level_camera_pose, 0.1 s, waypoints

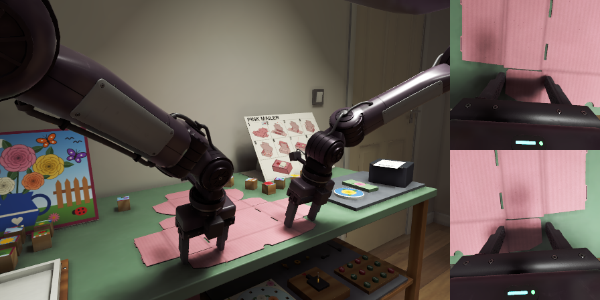R 190 307 660, -18 95 25, 87 4 50, 75. L -57 307 521, -13 95 30, 87 -4 50, 75. Base. Camera 323, -1 17 99, 100 3 0
R548577415482595525587504550075 L486577380487595530587496550075 B500500500

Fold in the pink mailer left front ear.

R547578415481595524586505550075 L486578380489595529586495550075
